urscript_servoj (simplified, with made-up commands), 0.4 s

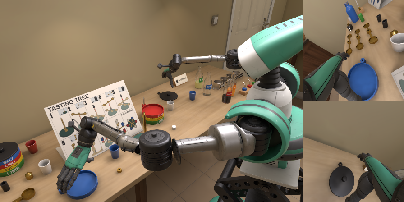R joints 101 46 -97 72 -122 71 -108, 677 -354 910, -1 0 -100, 78 -63 0, 96, tips 15 -37 106, 22 130 106, 4 131 108, -13 130 105, -31 125 83. L joints 96 46 -97 58 58 -90 107, 613 483 864, 1 0 -100, 5 -100 0, 96, tips 15 36 106, 22 -130 107, 4 -130 108, -13 -131 104, -31 -125 83. Torso joints 213. Base. Camera 16 806 1556, 49 -71 -51, -83 -56 -3
right: servoj([1.7699, 0.8066, -1.6996, 1.2506, -2.1242, 1.2382, -1.8927])
right: rq_move(0)
right: set_thumb([0.015, -0.037, 0.106])
right: set_index([0.022, 0.130, 0.106])
right: set_middle([0.004, 0.131, 0.108])
right: set_ring([-0.013, 0.130, 0.105])
right: set_little([-0.031, 0.125, 0.083])
left: servoj([1.6735, 0.8104, -1.6968, 1.0058, 1.0056, -1.5786, 1.8686])
left: rq_move(0)
left: set_thumb([0.015, 0.036, 0.106])
left: set_index([0.022, -0.130, 0.107])
left: set_middle([0.004, -0.130, 0.108])
left: set_ring([-0.013, -0.131, 0.104])
left: set_little([-0.031, -0.125, 0.083])
set_torso([0.213])
set_base([0.000, 0.000, 0.0000])

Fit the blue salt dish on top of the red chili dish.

right: servoj([1.7666, 0.8187, -1.6980, 1.2212, -2.1203, 1.2132, -1.9362])
right: set_ring([-0.013, 0.131, 0.104])
left: set_index([0.021, -0.130, 0.107])
